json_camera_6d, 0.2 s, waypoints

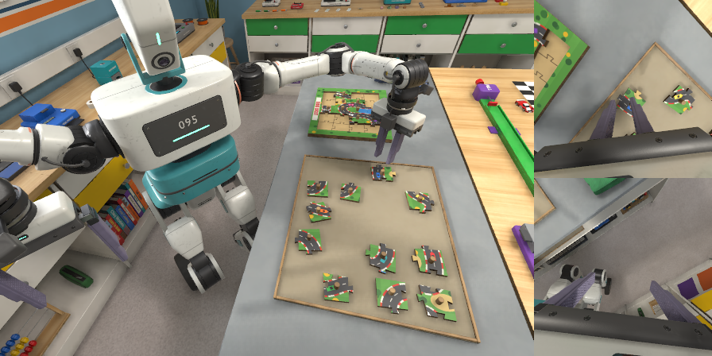R -331 174 476, 8 70 71, -81 46 -37, 128. L 362 -68 819, 8 69 72, 58 56 -60, 32. Base. Camera 628, -8 -70 -71
{"right": {"position": [-0.331, 0.174, 0.476], "rotation": [0.586, 0.545, -0.600, -0.807, 0.464, -0.366], "gripper": 0.128}, "left": {"position": [0.362, -0.068, 0.819], "rotation": [0.813, -0.463, 0.352, 0.576, 0.555, -0.600], "gripper": 0.032}, "base": [0.000, 0.000, 0.000]}

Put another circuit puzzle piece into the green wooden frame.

{"right": {"position": [-0.331, 0.174, 0.476], "rotation": [0.585, 0.545, -0.601, -0.807, 0.465, -0.364], "gripper": 0.128}, "left": {"position": [0.358, -0.048, 0.806], "rotation": [0.813, -0.462, 0.354, 0.576, 0.551, -0.604], "gripper": 0.032}, "base": [0.000, 0.000, 0.000]}
